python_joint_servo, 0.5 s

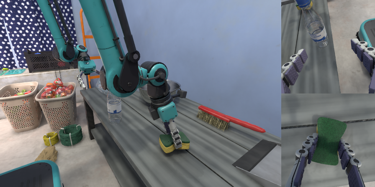R joints 3 77 162 -5 71 15, 657 -236 59, 32 -10 -94, -30 -95 0, 44. L joints 25 74 165 53 108 -104, 517 190 162, 3 -82 -58, -100 -4 0, 98. Torso joints 16. Camera 325 -536 398, 50 78 -36, 84 -54 0
right.servo_j([0.061, 1.342, 2.834, -0.083, 1.231, 0.259])
right.gripper.move(0.044)
left.servo_j([0.433, 1.300, 2.881, 0.920, 1.890, -1.811])
left.gripper.move(0.098)
torso.move(0.016)

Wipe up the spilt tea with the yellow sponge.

right.servo_j([-0.219, 1.317, 2.891, -0.268, 1.341, 0.885])
right.gripper.move(0.042)
